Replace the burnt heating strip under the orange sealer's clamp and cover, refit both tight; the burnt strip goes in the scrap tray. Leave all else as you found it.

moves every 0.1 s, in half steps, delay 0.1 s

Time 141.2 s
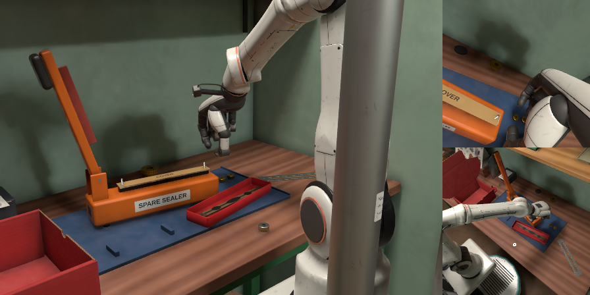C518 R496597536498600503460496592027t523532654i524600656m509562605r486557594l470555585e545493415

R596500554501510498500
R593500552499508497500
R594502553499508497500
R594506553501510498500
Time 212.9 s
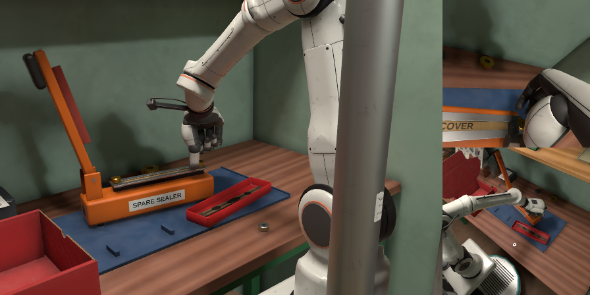C518 R481605534500600503497497600012t526542655i525590656m509561606r486557594l469555584e537494423

R531498461t500501500
R521498476t499499500
R512500489t498498501
R511500495
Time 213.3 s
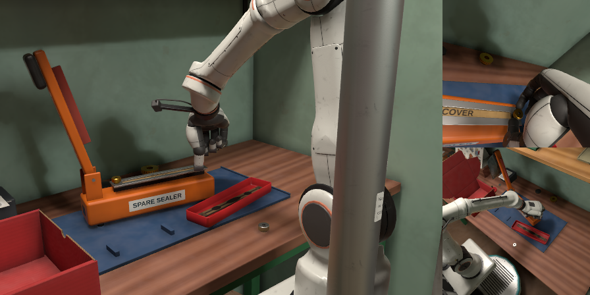C518 R485605528500600504497496600011t526544654i524592657m509562606r486557594l469555584e541493417

R508500496
hold
R505500496
Ri500497499
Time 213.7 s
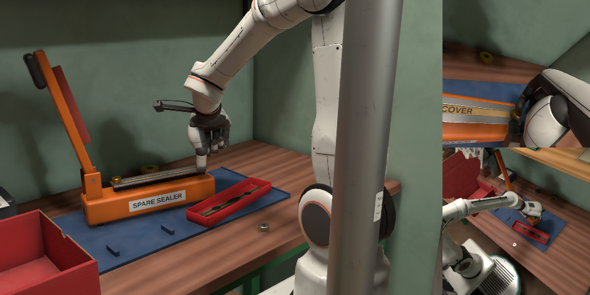C518 R486605527500600503497497600012t525543655i524592657m509562606r486557594l469555584e542493417

hold
R503500499500490500500
R502500501500474500500
R502500504500466500500
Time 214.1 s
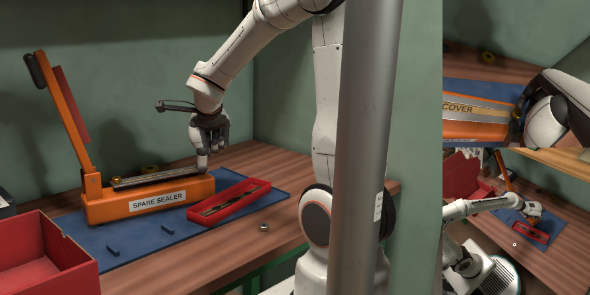C518 R486606528500600503488497599012t525543655i524591656m509561605r486557594l469555584e542493417

R502500504499466502500
R501500506499468502500i500498500
R501500506502472501500t499500500
R499500504502474501500
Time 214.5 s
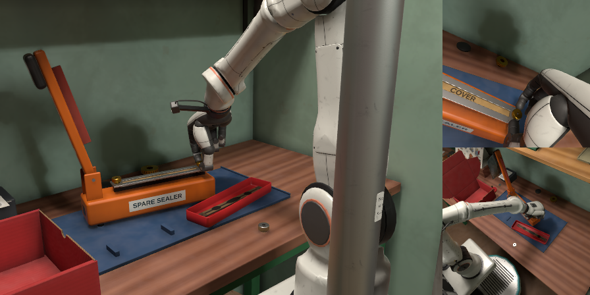C518 R486606529500600503465497593011t525543655i525589656m509561605r486557594l469555584e543493417

R501500503501484503500
R501500503501494503500
hold
R501500498i500501500
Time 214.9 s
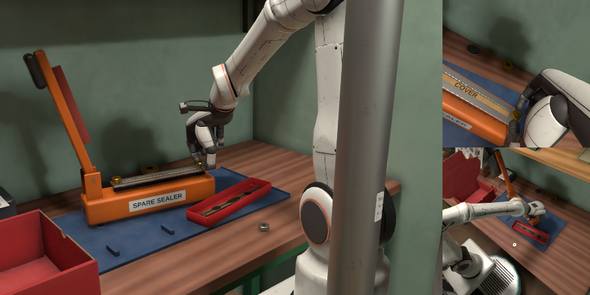C518 R486606530498600503457496590011t524543655i525589656m509561605r486557594l469555584e543493418

Rt500501500i500498500
Rt500505500i500495500
hold
Rt500499500i500495500
Rt500500499i500498499
